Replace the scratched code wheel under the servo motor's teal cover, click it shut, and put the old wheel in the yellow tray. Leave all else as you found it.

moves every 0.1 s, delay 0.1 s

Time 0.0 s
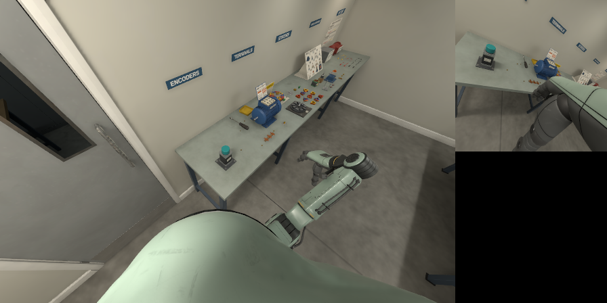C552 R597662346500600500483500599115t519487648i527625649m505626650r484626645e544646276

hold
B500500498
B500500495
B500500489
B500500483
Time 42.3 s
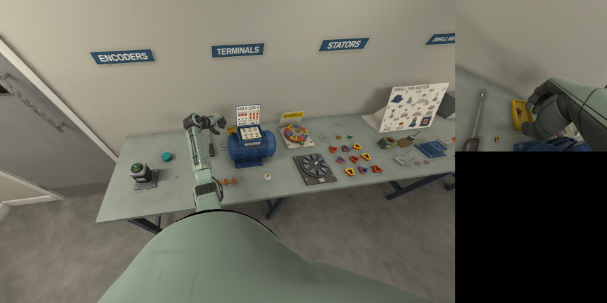C552 R487663421538592511535475590029t520532649i531580650m508580650r486548580e479642307

R493481466499486502500r500500499
R496480464499485501500
R501480462498484501500
R505480461498483501500
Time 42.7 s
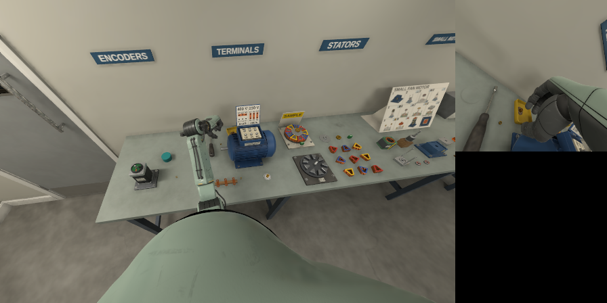C552 R483654406532593518514476596030t520532649i531580650m508580650r486548580e482651295

R509481461499482501500
R513483461499482500500
R517485461499482500500
R521487461499483500500
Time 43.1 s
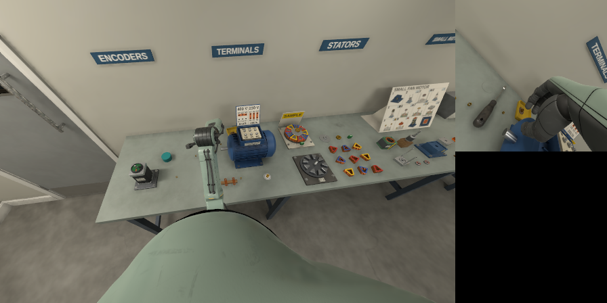C552 R487646388526593526487477596030t520532649i531580650m508580650r486548579e488657284

R526490462499483500500
R530494464499484500500
R533499467499485501500
R536505471499486501500
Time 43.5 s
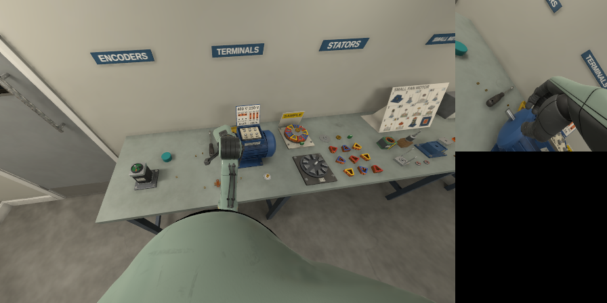C552 R498642372519593532463477590030t520532649i531580650m508580650r486548579e496660275

R538509475499488501500
R541514480499491501500
R545519484498493502500
R547523488496495503500
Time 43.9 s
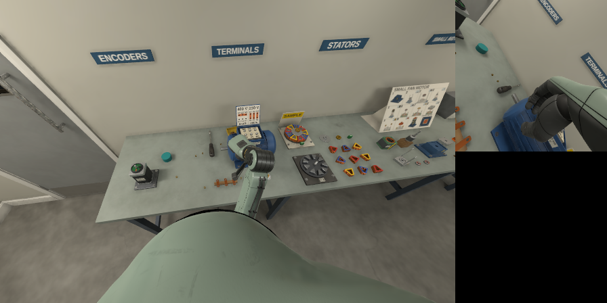C552 R514647361511593534448476582030t520532649i531580650m508580650r486548579e503662266

R548525492495498503500
R548526495494500503500
R547526498493500503500
R546527500491500503500
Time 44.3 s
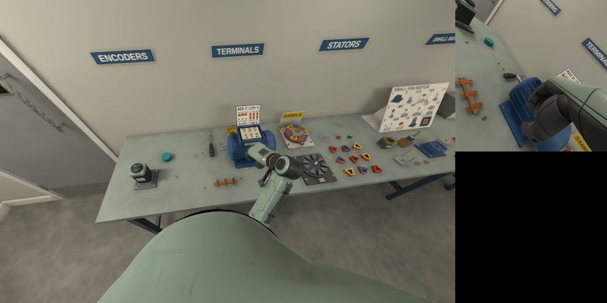C552 R535658357505596528447479582030t520532649i531580650m508580650r486548579e509662265

R545527502489500502500
R542526504487501501500
R538524505486501501500
R530518504488500500500
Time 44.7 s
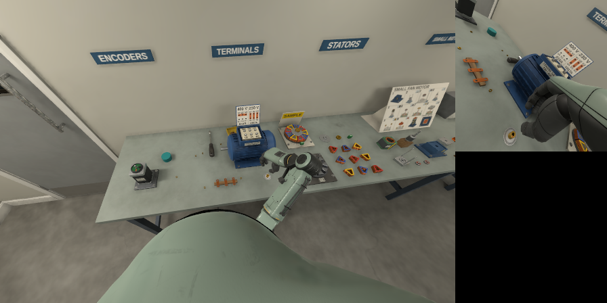C552 R554670357500599511447491584030t520532649i531580650m508580650r486548579e520658272

R520511503492500499500
R509506501496501499500
R502502500
hold
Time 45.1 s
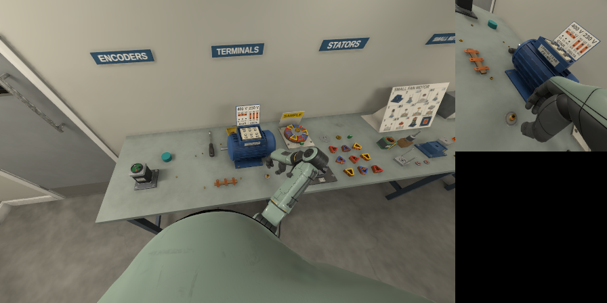C552 R561675357500600500448500585030t520532649i531580650m508580650r486548579e527653278

hold
R494504498500497500500
R488510496499494500500
R487520496499491500500
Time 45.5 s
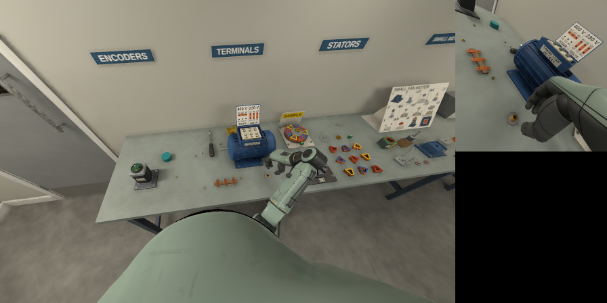C552 R559676356500600500445500584030t520532649i531580650m508580650r486548579e526654278

R490526497500489500500
R495523498500492500500
R499516499500496500500
R500508500
